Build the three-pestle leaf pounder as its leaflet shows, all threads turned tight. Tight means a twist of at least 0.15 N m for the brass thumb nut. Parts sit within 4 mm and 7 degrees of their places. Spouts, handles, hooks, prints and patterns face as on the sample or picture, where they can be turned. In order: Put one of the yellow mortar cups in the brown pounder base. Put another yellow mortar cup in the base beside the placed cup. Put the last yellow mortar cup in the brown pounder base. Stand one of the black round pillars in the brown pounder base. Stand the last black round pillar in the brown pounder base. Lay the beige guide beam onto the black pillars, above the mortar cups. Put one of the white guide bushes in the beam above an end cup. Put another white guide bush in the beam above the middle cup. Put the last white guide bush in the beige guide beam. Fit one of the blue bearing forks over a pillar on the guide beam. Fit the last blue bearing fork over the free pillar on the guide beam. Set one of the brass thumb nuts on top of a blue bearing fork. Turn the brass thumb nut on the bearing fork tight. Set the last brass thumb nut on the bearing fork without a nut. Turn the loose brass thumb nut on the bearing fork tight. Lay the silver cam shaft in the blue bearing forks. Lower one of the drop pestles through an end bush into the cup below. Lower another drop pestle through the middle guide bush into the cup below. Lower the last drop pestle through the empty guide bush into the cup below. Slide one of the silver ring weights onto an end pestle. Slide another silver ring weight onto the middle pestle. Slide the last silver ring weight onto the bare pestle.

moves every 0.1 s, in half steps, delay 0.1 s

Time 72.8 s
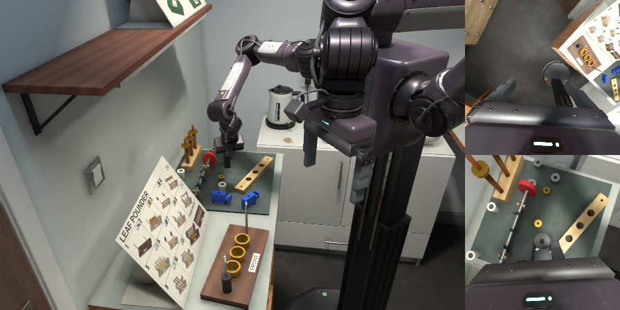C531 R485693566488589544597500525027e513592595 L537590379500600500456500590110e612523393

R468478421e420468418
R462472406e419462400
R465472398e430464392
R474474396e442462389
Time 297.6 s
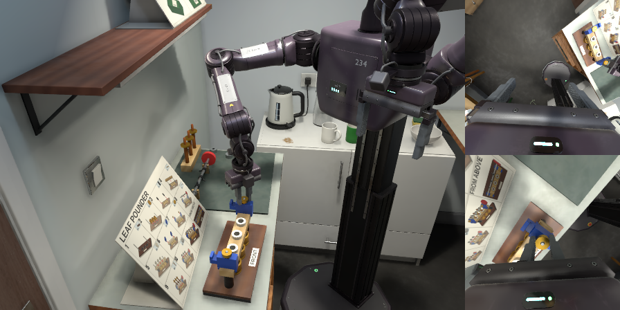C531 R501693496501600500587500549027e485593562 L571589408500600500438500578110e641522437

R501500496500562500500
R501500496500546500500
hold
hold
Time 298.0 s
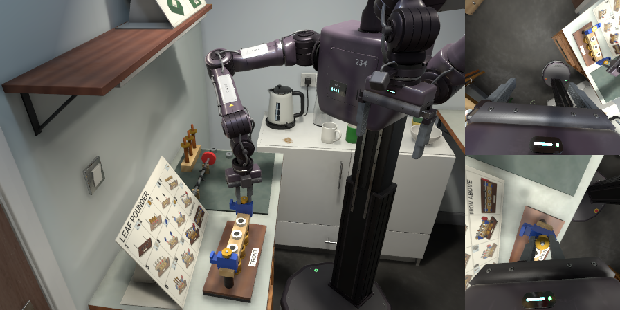C531 R501693496500600499597500522027e485594562 L571589408500600500438500578110e641522437

R500500498500502500500
hold
R500500498500506500500
R501500496500534500500
R501500496500560500500
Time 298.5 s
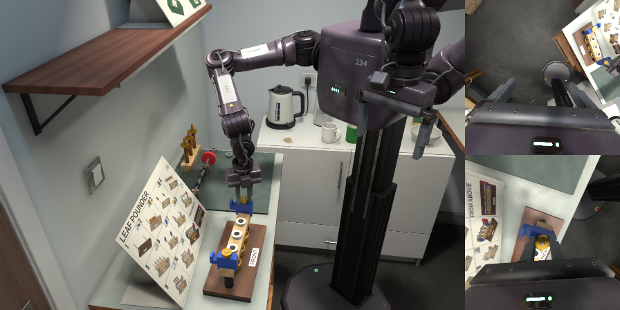C531 R501693496500600499598500520027e485595562 L571590408500600500438500578110e641522437

R500500498500548500500
hold
hold
hold
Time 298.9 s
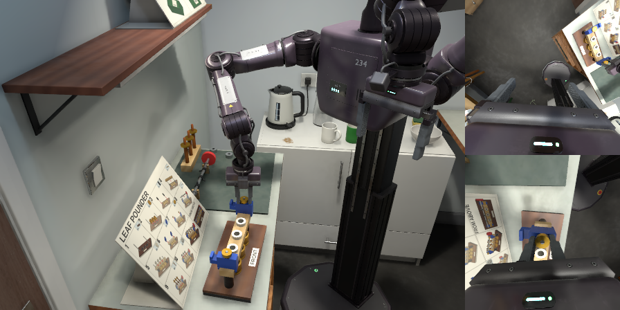C531 R501693495500600500600500494028e485596562 L571590407500600500438500578110e642522437

R500500502500506500512
hold
hold
hold
hold
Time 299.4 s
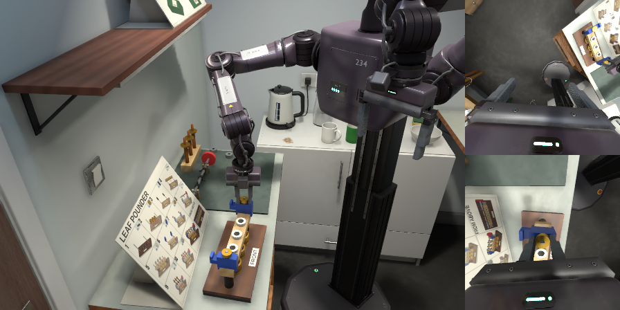C531 R501693495500600500600500492036e486596562 L571590407500600500438500578110e642522437

hold
hold
hold
R502488502
R501474504
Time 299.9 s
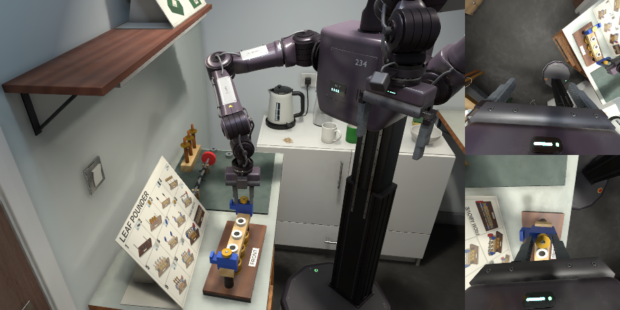C531 R501693495500600500600500491040e486597562 L571590407500600500438500578110e642522437

R494456515e496468514
R486448532e494452527
R472466561500502502500e498460556
R460494587499502504500e505482583
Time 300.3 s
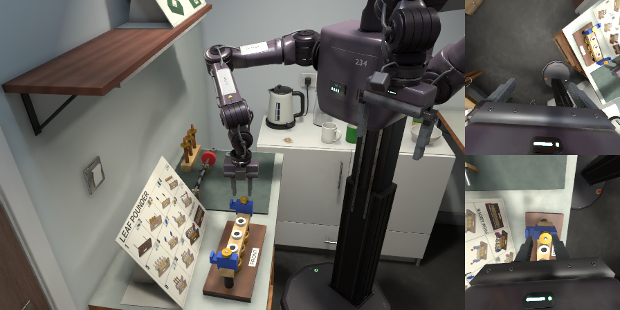C531 R499685499500600500600500491040e485590566 L571590407500600500438500578110e642522437

R452510600501502506500e512496592
R450518600501502506500e518502587
R450524598501502506500e523500580
R453526594501502506500
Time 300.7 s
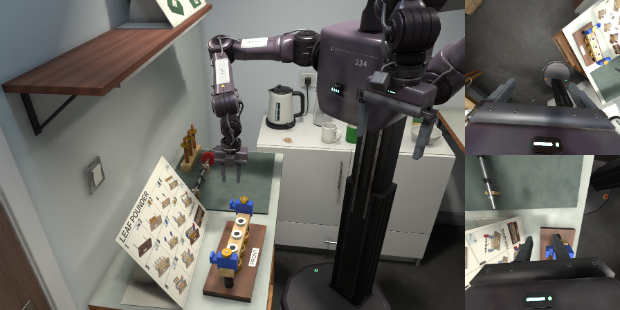C531 R489686519496600500599504489040e487588586 L571589408500600500438500578110e642523437

R453526594501502504500
R455528595501504504500
R455532595501504506500
R453532593501502506500
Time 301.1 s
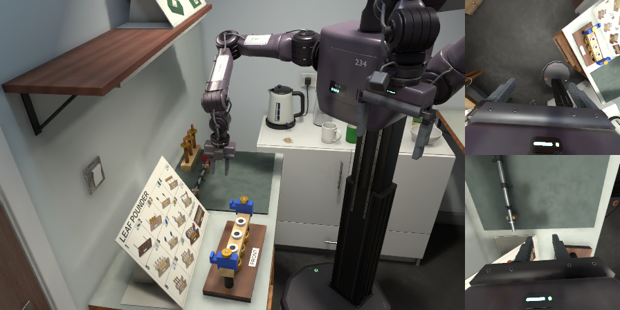C531 R478692540493600501599507487040e495588604 L571590407500600500438500578110e641522437

R453532593501502506500
R455534593499502506500
R458536589499502506500
R461534581501502506500
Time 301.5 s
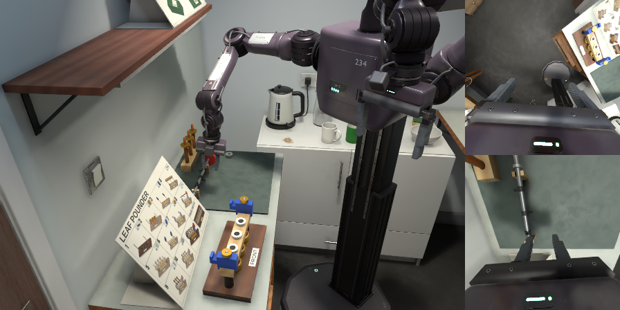C531 R467700560489599501598511485040e502588615 L571589408500600500438500578110e641522437

R469528566501502504500
R475524553
R483522536500502502500
R491520521
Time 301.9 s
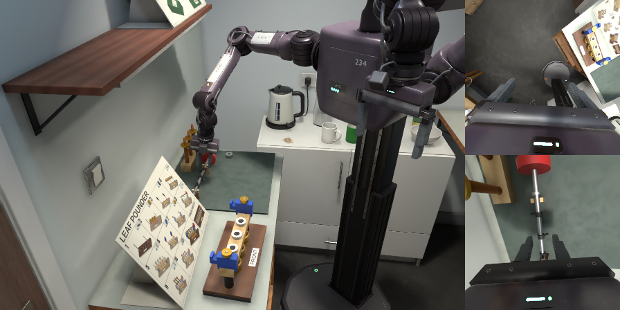C531 R459707576486599502598514484040e505589618 L571589408500600500438500578110e641522437

R499516510
R501510504
R502504502
R502500500
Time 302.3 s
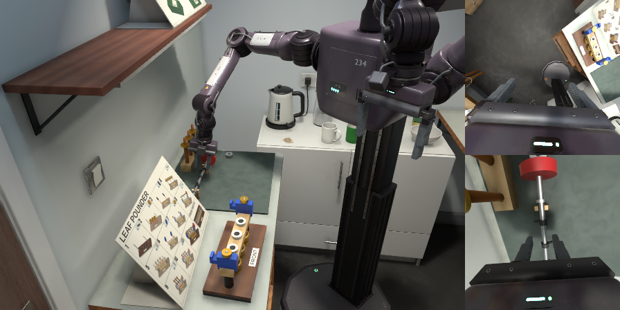C531 R458711579486599502598514484040e505590617 L571590408500600500438500578110e641522437

hold
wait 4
R505496497
hold
hold
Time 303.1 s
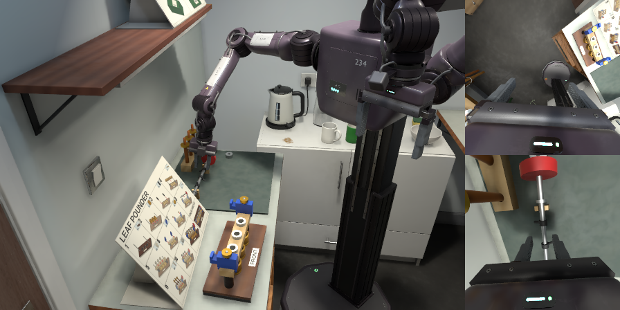C531 R458711579486599502598514484040e504590617 L571589408500600500438500578110e641522437

hold
R502506500500500500494
R502516500
R502528500502498502500
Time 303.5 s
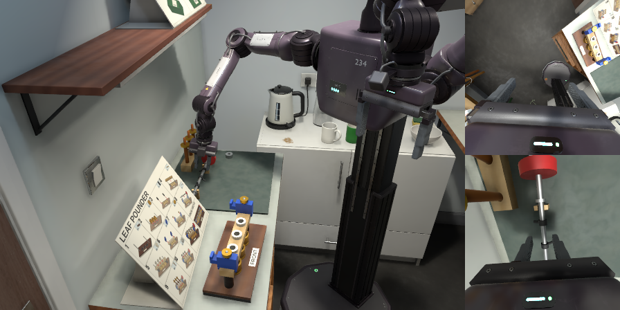C531 R458713579486599502598514483040e504590617 L571589408500600500438500578110e641522437

R500534498
R502530500
R504520501
R504512501
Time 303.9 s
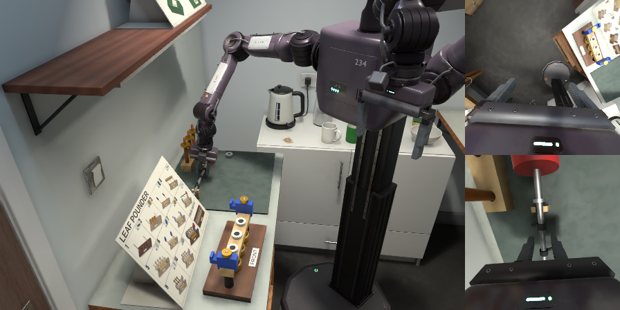C531 R457719579485599503598515484034e501592613 L570590408500600500438500578110e641522437

R502508498
hold
hold
R504498501
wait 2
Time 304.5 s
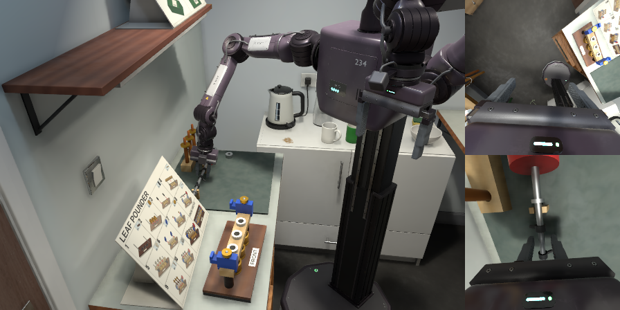C531 R458721579485599502598515484034e501594612 L571590408500600500438500578110e641522437

hold
R502498500500500500466
hold
hold
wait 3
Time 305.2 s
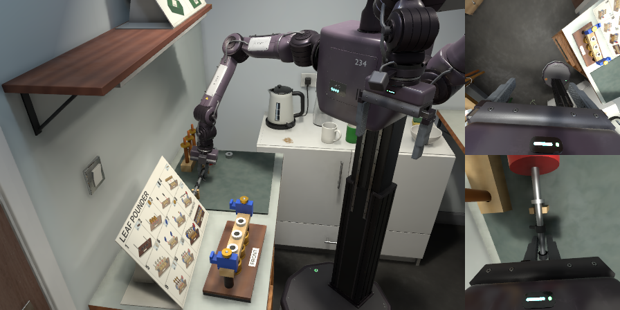C531 R457721579485599503598515484011e501594612 L571589408500600500438500578110e641522437

hold
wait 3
R504486499
R504472499
R506448497
